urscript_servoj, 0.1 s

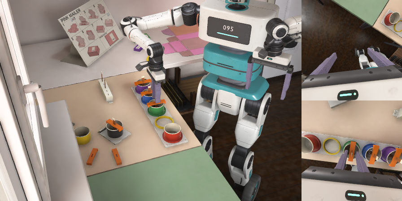R joints 67 60 -76 124 -103 91 99, 369 -245 89, 0 0 -100, -61 -80 0, 33. L joints -25 130 42 119 -54 81 -131, 358 257 298, 0 0 -100, 0 -100 0, 128. Torso joints 382. Base. Camera 1559 535 1079, -67 -46 -58, -55 84 -3
servoj([1.1772, 1.0495, -1.3280, 2.1586, -1.7914, 1.5933, 1.7343]) # right
rq_move(189) # right
servoj([-0.4281, 2.2615, 0.7270, 2.0821, -0.9424, 1.4219, -2.2848]) # left
rq_move(0) # left
set_torso([0.382])
set_base([0.000, 0.000, 0.0000])

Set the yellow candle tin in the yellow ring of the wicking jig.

servoj([1.2347, 1.0504, -1.2812, 2.1723, -1.7120, 1.6621, 1.7435]) # right
set_base([0.000, 0.000, -0.0002])
